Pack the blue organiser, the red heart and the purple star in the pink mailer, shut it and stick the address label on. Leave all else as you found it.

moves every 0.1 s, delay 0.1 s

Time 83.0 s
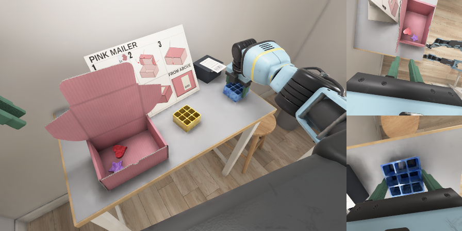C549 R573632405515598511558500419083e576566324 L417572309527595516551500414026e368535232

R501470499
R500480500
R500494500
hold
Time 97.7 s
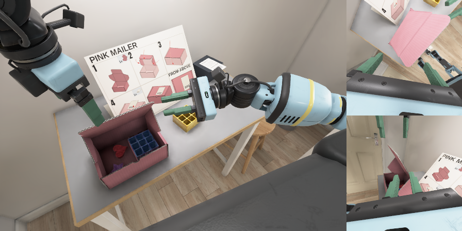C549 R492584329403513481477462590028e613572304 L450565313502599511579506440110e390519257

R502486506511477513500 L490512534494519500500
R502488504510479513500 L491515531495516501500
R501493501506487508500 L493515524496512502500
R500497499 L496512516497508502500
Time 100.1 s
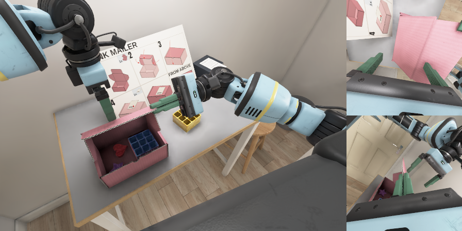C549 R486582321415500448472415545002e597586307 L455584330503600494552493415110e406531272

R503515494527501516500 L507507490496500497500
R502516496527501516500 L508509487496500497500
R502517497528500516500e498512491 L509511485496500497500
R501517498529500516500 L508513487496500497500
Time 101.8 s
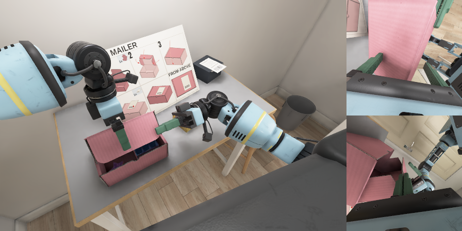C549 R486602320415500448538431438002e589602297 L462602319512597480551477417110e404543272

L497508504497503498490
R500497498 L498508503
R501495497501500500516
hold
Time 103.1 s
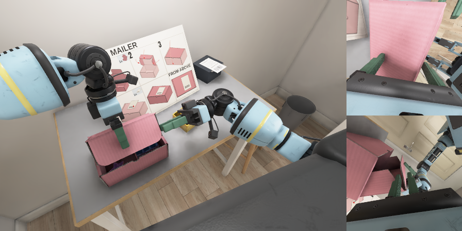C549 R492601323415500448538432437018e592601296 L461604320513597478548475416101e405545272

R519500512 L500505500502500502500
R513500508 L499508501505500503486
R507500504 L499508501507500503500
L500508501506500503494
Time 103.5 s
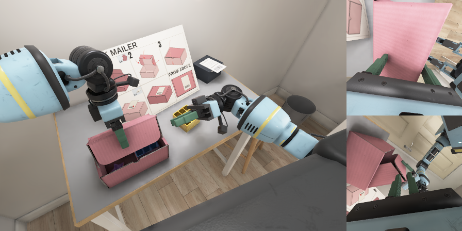C549 R500601327415500448538432437018e596599297 L461606321509598485549483415085e404544272

L499507502506500504500
L499507501506500504496
L499506502505500503500
L499505501504500502500
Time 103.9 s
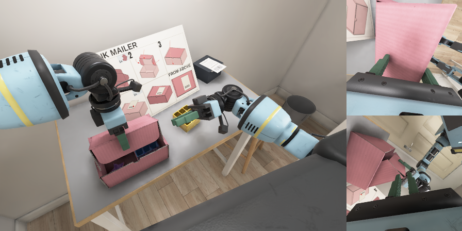C549 R500601327415500448538432437018e596599297 L461608321504600494550493413077e403544271

hold
hold
hold
hold
R512505518495510502510 L500506500504500503500
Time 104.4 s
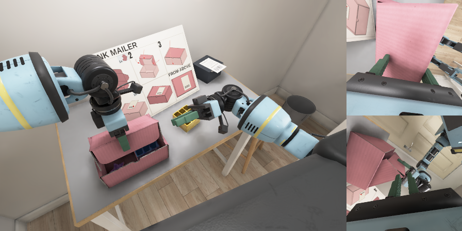C549 R500601327415500448538432437018e595599297 L461608321503600496550495413077e403544271

R525510536489520504500 L500509499508500505500
R535511545486525505500 L501511497510500506500
R539509550486527506500 L501510497509500505500
R542508553486527506500 L501508498505500503500
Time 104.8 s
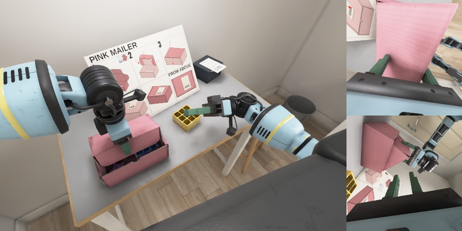C549 R511604343403489476523424440028e601600291 L461612320496600508550509414077e402543271

R543507552486527505500 L501507497e501499501
R544506552486527505500 L503508494498500499500
R544506553486527506500 L505509491495500498512
R544505553485527506500 L506510488493500496500
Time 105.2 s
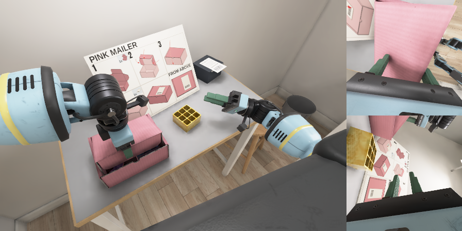C549 R530607366404481520507413451028e606602284 L462613319494599511550512414079e402542271

R544507553485527506500 L507512487491501495526
R543509555485529506500 L504511493493500496500
R541512555484530506500 L501510497496500498500
R538517553483531506500 L501509498497500498500
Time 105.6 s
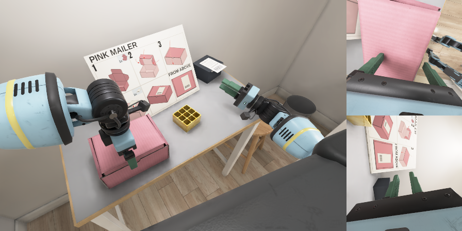C549 R549610390423483561498404471028e605603282 L464617315499600503550503413105e402545271

R532520549483531507500 L501509499
R523523542485529506500 L500508499498500499500
R514523535487525505500 L500507499
R503516527491515503500
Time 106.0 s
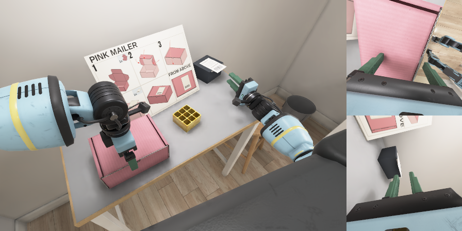C549 R562620412462497592499400497028e594608287 L464619315499600502550502413105e403547271

R496507520496506501500
R496501512
hold
R499500501
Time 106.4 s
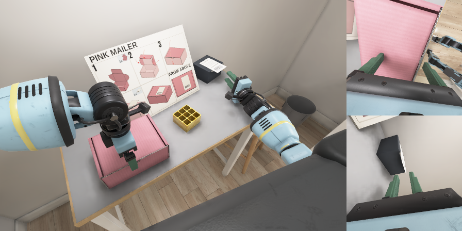C549 R561621417467500594500400500028e589607291 L464619315499600503550503413105e403547271

hold
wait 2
R499500502
hold
hold
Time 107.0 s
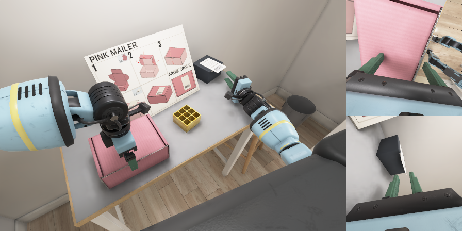C549 R561621418467500594500400500028e589607291 L464619315499600503550503413105e403547271

R500501501
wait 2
R491500513 L500501499
R483500524 L500493499
R484499524 L500481500
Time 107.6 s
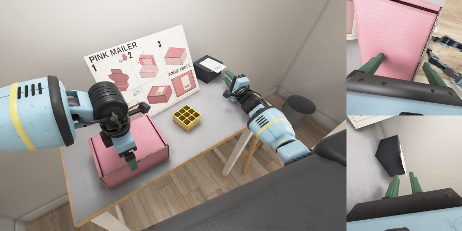C549 R557621423467500594500400500028e584605296 L464618314499600501550501413105e402546270

R490500518 L500472502499500499460
R495500512 L500474510500500498460
R497501508500500500472 L498479521502500496460
R498502505 L496480530503500494460
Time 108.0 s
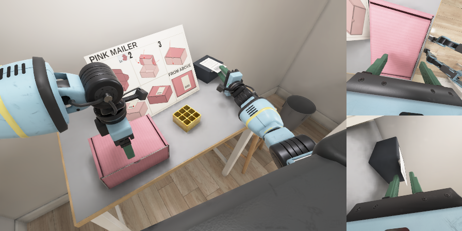C549 R555621429467499594500400499025e577600303 L464607319503600502550500413071e402542271

L496477534503500494460
L497479531503500494460
L498483526503500495460
L499491515502500497472
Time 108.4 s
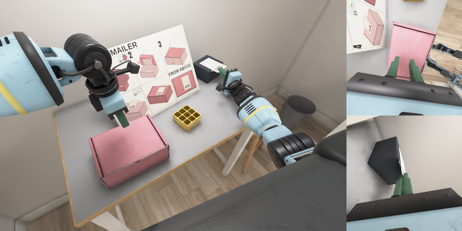C549 R554621430467499594500400499000e576600304 L463598331511599506550499413020e404540271

hold
L500500500
R501501499499500500500
hold
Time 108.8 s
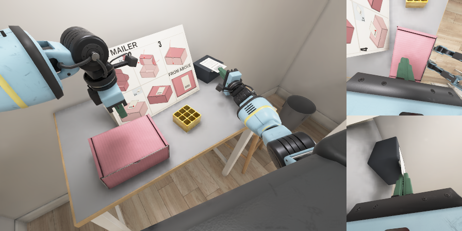C549 R554621430467499594500400499000e577600304 L463597334513599507550500413000e405540272

hold
R501495500
R501488500
R502481499
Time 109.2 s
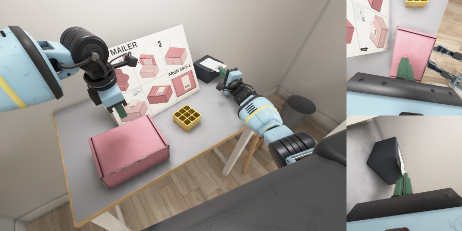C549 R554618430467500594500400500000e579600303 L463597334513599507550500413000e405540272

R502477498
R502475497
R502478495
R501487495
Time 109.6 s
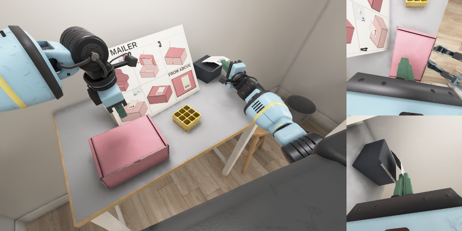C549 R555609428467500594500400500000e588598301 L462597334513599507550500413000e405540272

hold
hold
hold
R501488488498500495500
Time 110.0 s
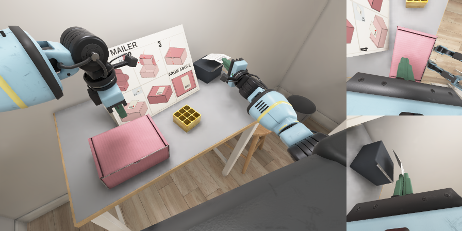C549 R555607428467500594500400500000e589598301 L462597334513599507550500413000e405540272

R500478473495500490500
R494477461493500488500
R487482455493500487500
R480485452496499488500
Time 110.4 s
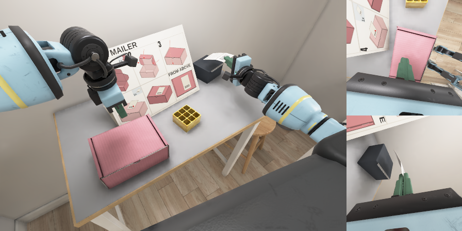C549 R553598412469514594483402509000e611585297 L462597334513599507550500413000e404540272

R474488452498500490500
R470490452499501492500
R468493453501501494500
R466495455502501496500
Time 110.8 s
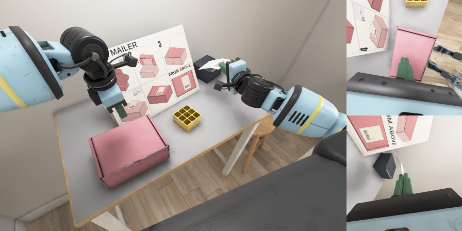C549 R540594391472518594471405510000e617583293 L462597334513599507550500413000e405540272

R464497456503501497500
R463499456503502499500
R462502456503502500500
R462502458504502501500
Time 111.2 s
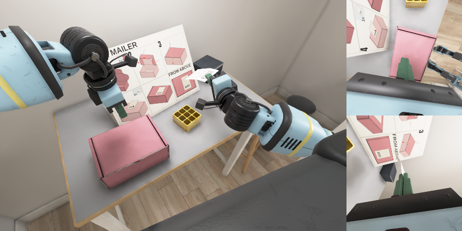C549 R524593371474515595469405507000e610593291 L462597334513599507550500413000e405540272

R462504459504503502500
R460505459503503504500
R460507460503503505500
R460508460503503505500
